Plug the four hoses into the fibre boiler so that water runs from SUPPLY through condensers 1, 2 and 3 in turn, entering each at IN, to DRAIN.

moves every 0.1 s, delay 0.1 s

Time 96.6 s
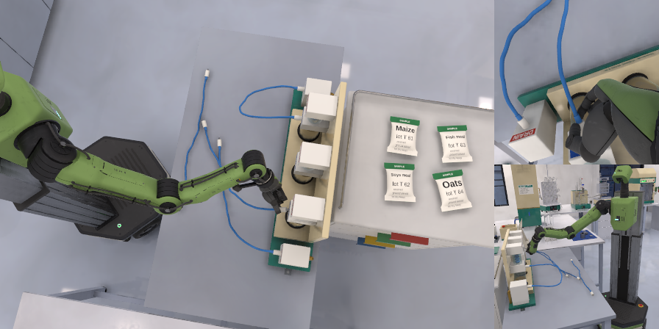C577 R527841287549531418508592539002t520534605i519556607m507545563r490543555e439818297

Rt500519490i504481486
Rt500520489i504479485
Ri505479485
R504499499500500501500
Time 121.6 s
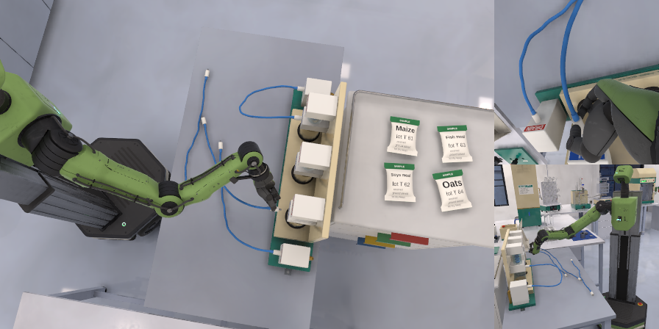C577 R522840288549518415499598520004t518533606i518559608m506546562r490543556e439818295

Rt500510495i503488493
Rt500509496
hold
Ri499489493
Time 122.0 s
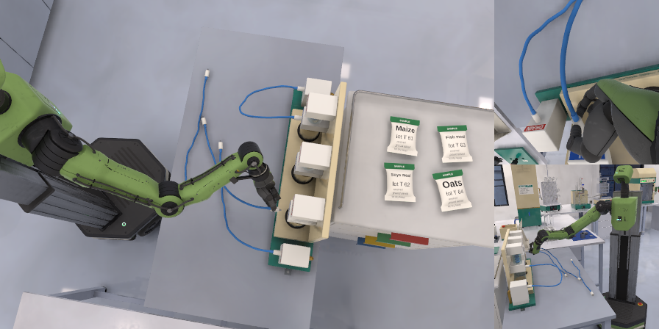C577 R522840288549518415499598520004t518533606i521558608m506546562r490543556e439818295

hold
Rt502509496
hold
hold
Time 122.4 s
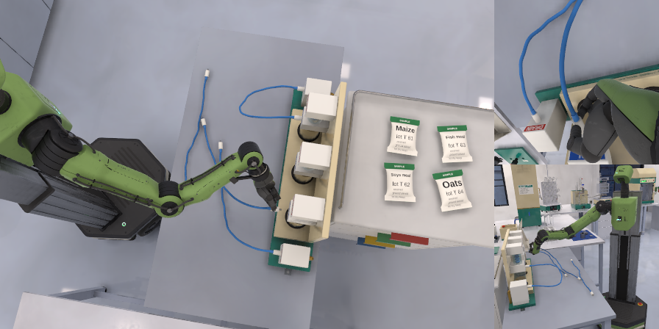C577 R522840288549518415499598520004t518533606i518559608m506546562r490543556e439818295

hold
hold
hold
hold
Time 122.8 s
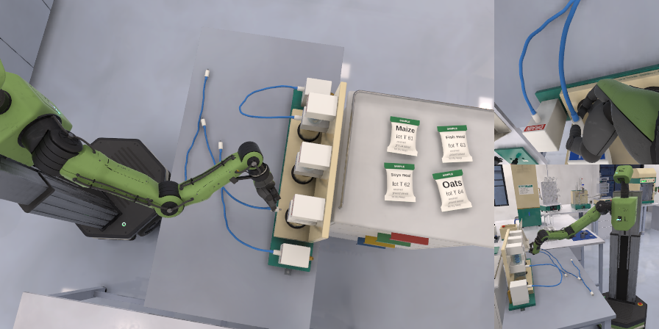C577 R522840288549518415499598520004t519533606i518559608m506546562r490543556e439818295

hold
hold
hold
hold
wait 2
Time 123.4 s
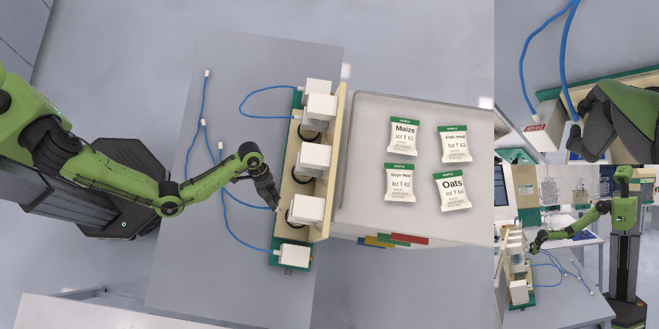C577 R522840288549518415499598520004t519533606i518559608m506546562r490543556e439818295

Rt500510495
Rt499509496
hold
Rt500511495i503488493
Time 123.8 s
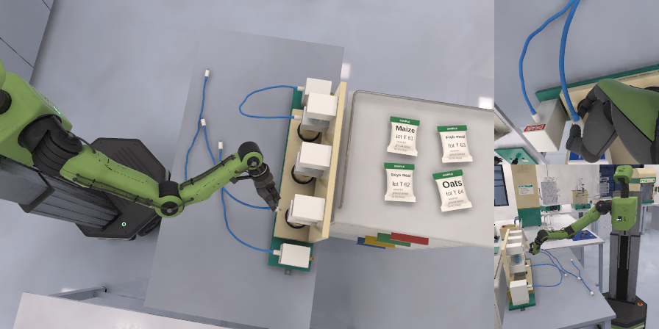C577 R522840288549518415499598520004t519533606i518559608m506546562r490543556e439818295

Rt500509495i502489493
hold
Rt501509496
hold
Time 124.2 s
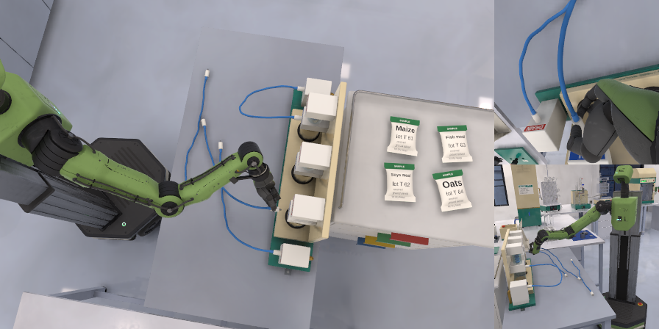C577 R522840288549518415499598520004t518533606i518559608m506546562r490543556e439818295

hold
hold
hold
hold
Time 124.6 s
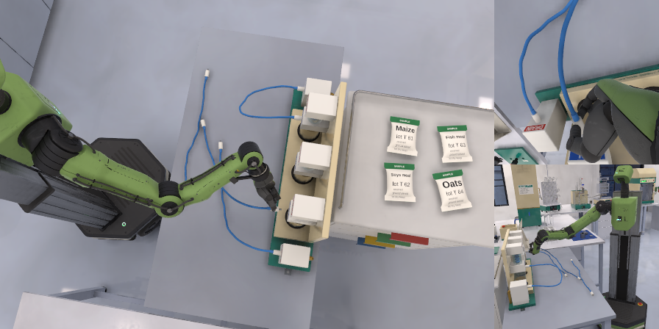C577 R522840288549518415499598520004t518533606i518559608m506546562r490543556e439818295

hold
hold
hold
hold
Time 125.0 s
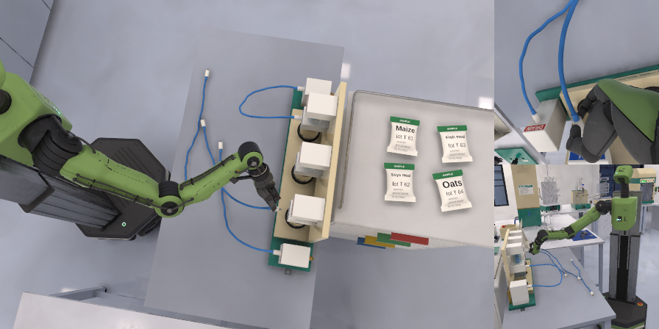C577 R522840288549518415499598520004t518533606i518559608m506546562r490543556e439818295

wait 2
R506499499502502502500
R511499499504504503500i502489494
R512500500505504503500t500511495i503488493
R511501500504503503500t499509496i502489494
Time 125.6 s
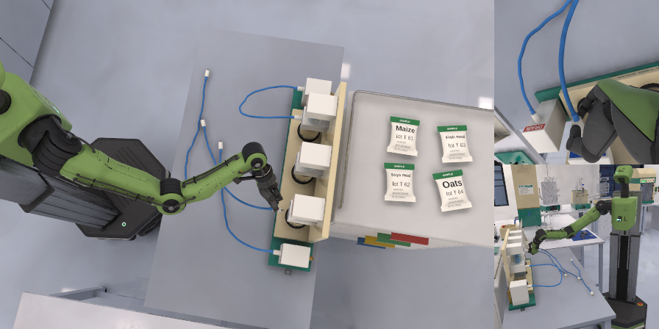C577 R524840287546521414497597523004t518533606i518559608m506546562r490543556e441817297

R509500500503501502500t500509495
R507499500502500500500
R506499500502500499500
R506499499t500511495i502488493
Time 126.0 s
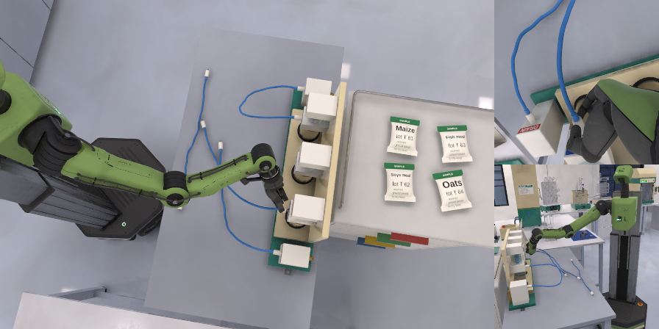C577 R528841287543527414495596528004t518533606i518558608m506546562r490543556e444813301

R505499499t500513494i503486491
Rt500515492i504484489
Rt500517491i504482488
Rt501519489i505481486
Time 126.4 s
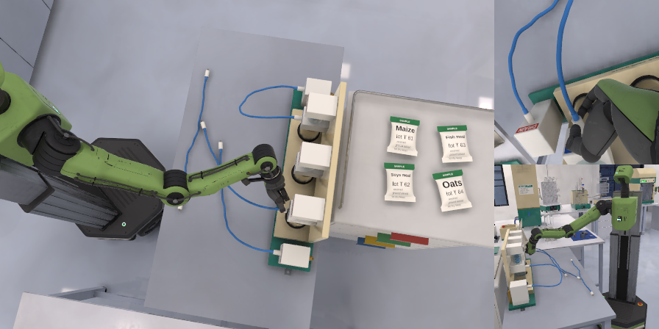C577 R529841287543528414496596529004t519533606i518558608m506546562r490543556e445813302

Rt501521487i505479484
R503499500
hold
R504499499500499500500
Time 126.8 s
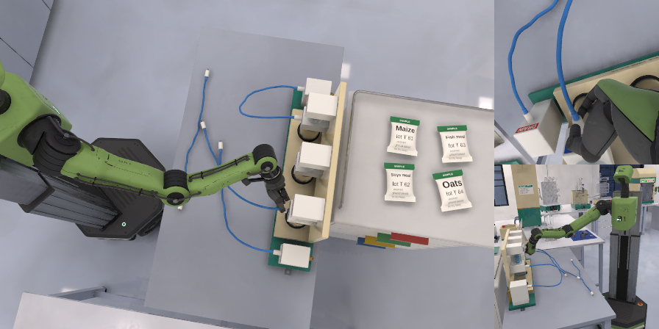C577 R529841287543528414496596529004t519534606i518558607m506546562r490543556e445813302

R505498499501499500500
R506498499
R507498498
R507498498
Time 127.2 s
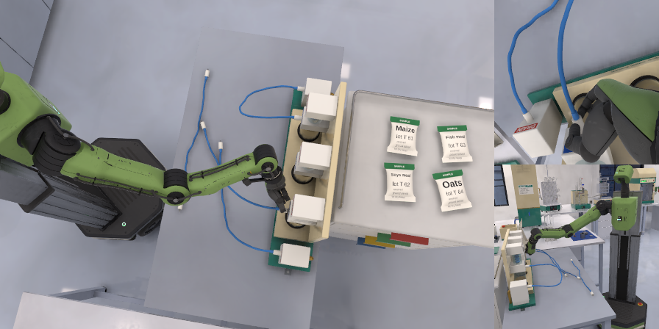C577 R529841287544529415495595529003t520534606i519559607m506546562r490543556e445812303

R506498499501500499500
Ri504479486
hold
R505498498500499500500
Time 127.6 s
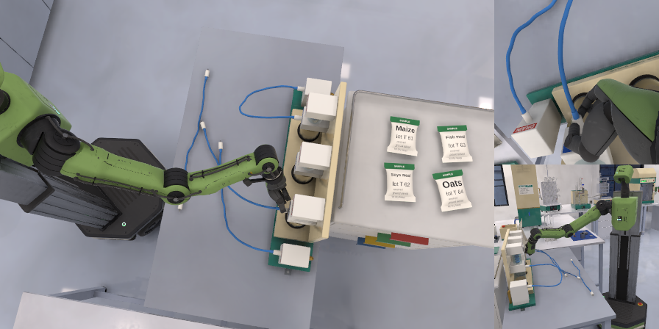C577 R530841287544529415495595530003t521534605i519559607m506546562r490543556e446812303

R505497497499497502500
R506497497499495504500
R508497496500496503500
R508498497501499501500
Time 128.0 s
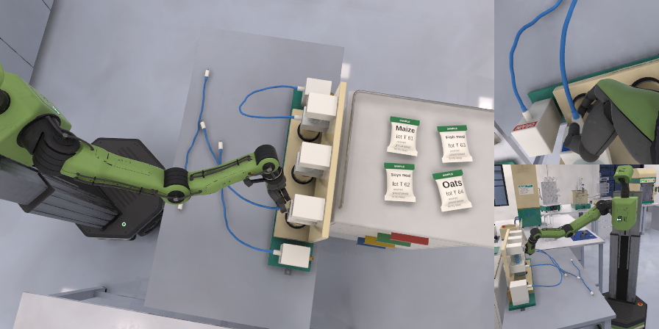C577 R530841287546530416491595528003t522534605i519559607m506546562r490543556e446811304

hold
R507498498
hold
hold
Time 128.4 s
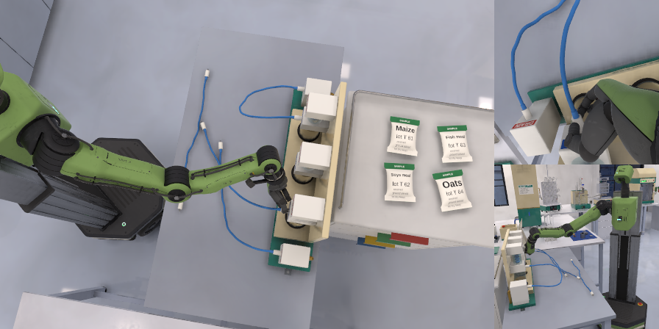C577 R531841286546531417489595529003t522535605i519559607m506546562r490543556e447810305

R504498498
R501498499499500499500
R498499499498500500500
R496499500
R496499500499500500500t500521487
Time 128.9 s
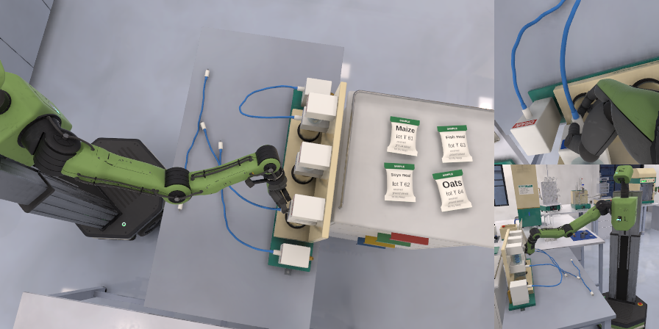C577 R531841286546530417489595528003t521534605i519558607m506546562r490543556e446811304

Rt500519488i504481487
Rt501521487i504479486
R498499501
Rt501516491i504483490
Rt500506497i501494497
Rt500499500i500501500
Rt500498500i500502500
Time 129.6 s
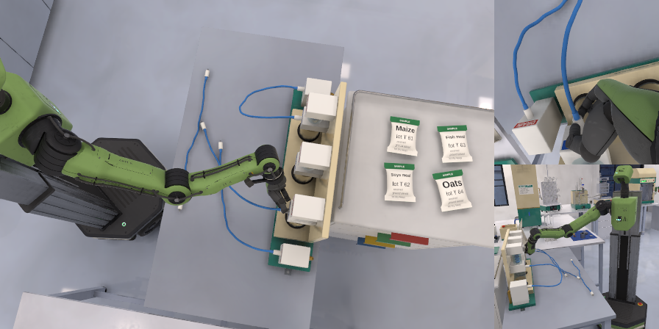C577 R530841286546529416489596527003t520534606i518559608m506546562r490543556e446812303

Rt500496501i500503500
Rt500496500i499503499
Rt499493501i499507499m500499505r500498504
Rt498496500m500499506r500499505
